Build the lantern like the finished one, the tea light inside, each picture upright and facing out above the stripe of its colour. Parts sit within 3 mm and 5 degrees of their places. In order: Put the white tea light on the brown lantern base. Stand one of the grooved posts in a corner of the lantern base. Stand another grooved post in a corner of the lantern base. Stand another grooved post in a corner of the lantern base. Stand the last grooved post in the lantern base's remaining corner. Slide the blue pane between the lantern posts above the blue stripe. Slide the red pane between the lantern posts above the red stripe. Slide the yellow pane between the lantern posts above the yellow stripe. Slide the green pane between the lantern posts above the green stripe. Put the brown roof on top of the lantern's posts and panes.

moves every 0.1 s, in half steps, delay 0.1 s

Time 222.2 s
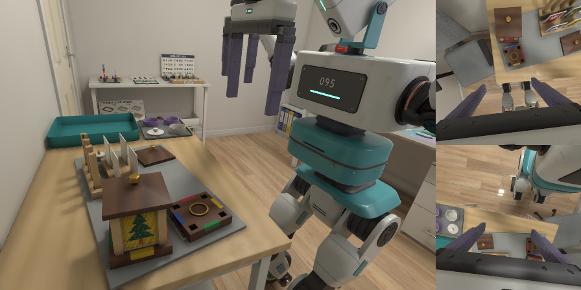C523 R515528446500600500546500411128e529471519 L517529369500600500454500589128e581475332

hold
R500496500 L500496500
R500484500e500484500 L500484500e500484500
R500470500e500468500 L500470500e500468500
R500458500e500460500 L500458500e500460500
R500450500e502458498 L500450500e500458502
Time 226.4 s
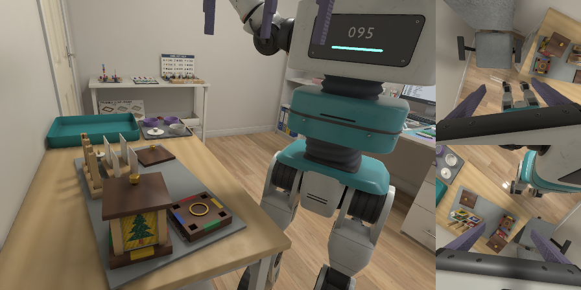C523 R508498392500600500582500443128e486441463 L546499325500600500418500557128e620445322

hold
hold
R496498499500502500500
R486496499497506500500
R476492499494512501500e503504517
R467488498492516501500e503504522
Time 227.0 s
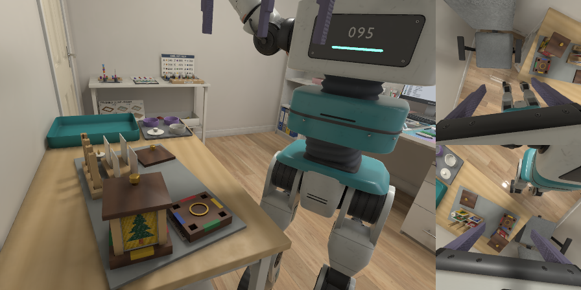C523 R507497392500600499581500441128e486441464 L546499325500600500418500557128e620445322

R458486499492518501500e504506525
R449484502490522500500e503508530
R438482504487528500500e504512535
R428482509487532500500e503514540
R421480516486534499500e503518542
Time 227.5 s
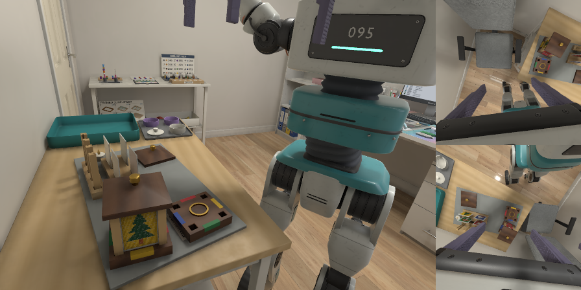C523 R492493392498599488565492424128e487444471 L546499325500600500418500557128e620445322

R413482523484536498500e504524545
R406486530484538498500e504528545
R403492537484540498500e502532544
R400498545485542497500e501536543
R398506554485544494500e499540542
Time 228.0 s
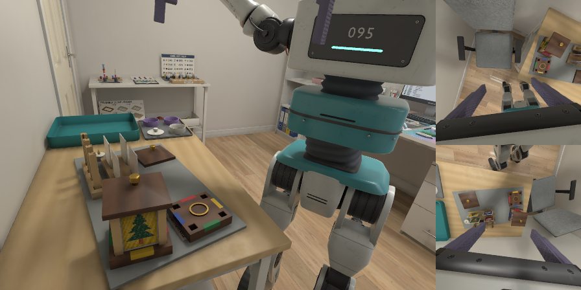C523 R466489400495596474533477408128e487451484 L546499325500600500418500557128e620445322

R399518559486544492500e497544540
R401530563487544490500e495548534
R405542564490544487500e494552528
R411554563492542487500e492554524
R418566561495538486500
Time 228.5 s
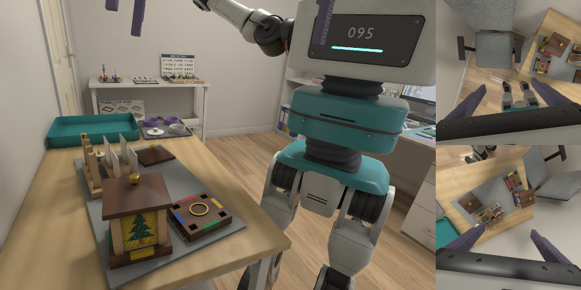C523 R439497417493593464490464407128e486465494 L546499325500600500418500557128e620445322

R426576557496536485500e486552509
R433584550499534484500e485558507
R441590543502532484500e483556500
R451594536505530484500e482546491
R460594527508526486500e478548486
